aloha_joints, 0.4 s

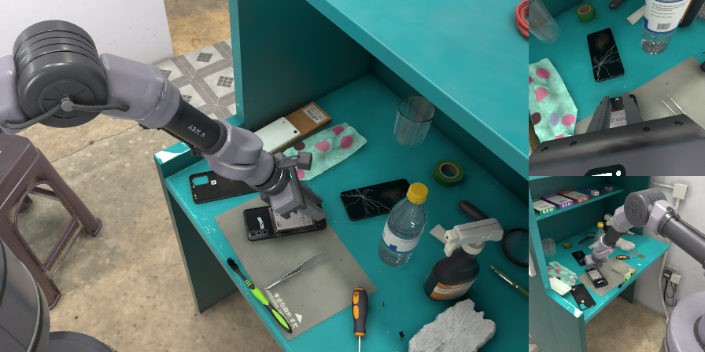R joints 58 70 76 -107 7 -68, 376 -603 33, 22 -55 -81, -93 -37 0, 24. Torso joints 162. Camera -207 -610 911, 59 11 -80, 18 -98 -1
[1.009, 1.226, 1.320, -1.872, 0.130, -1.181, 0.22, 0.162]

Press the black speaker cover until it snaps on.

[1.010, 1.250, 1.275, -1.676, 0.131, -1.372, 0.22, 0.162]
